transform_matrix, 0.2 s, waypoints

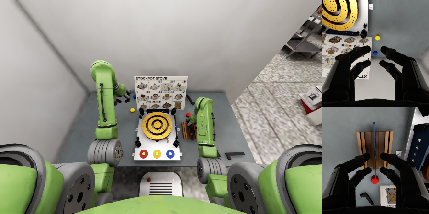R 453 -231 111, 0 0 -100, 0 100 0, 20, tips 19 -18 146, 18 18 146, -18 18 147, -18 -18 146. L 528 227 328, 28 2 -96, -7 100 0, 20, tips 19 18 146, 18 -18 147, -18 -18 147, -18 18 147. Base. Head 0 55. Camera 105 0 844, 57 0 -82, 0 -100 0
right matrix: -1.000 -0.004 -0.001 0.453 -0.004 1.000 -0.003 -0.231 0.001 -0.003 -1.000 0.111; gripper: 0.020; thumb: 0.019 -0.018 0.146; index: 0.018 0.018 0.146; middle: -0.018 0.018 0.147; ring: -0.018 -0.018 0.146
left matrix: -0.959 -0.070 0.276 0.528 -0.068 0.998 0.017 0.227 -0.276 -0.002 -0.961 0.328; gripper: 0.020; thumb: 0.019 0.018 0.146; index: 0.018 -0.018 0.147; middle: -0.018 -0.018 0.147; ring: -0.018 0.018 0.147
base: 0.000 0.000 0.000
head: 0.001 0.961

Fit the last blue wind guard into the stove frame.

right matrix: -1.000 0.006 0.001 0.450 0.006 1.000 0.001 -0.231 -0.001 0.001 -1.000 0.075
left matrix: -0.961 -0.070 0.269 0.528 -0.068 0.998 0.017 0.227 -0.269 -0.001 -0.963 0.328; gripper: 0.021; ring: -0.018 0.019 0.147
head: 0.004 0.960
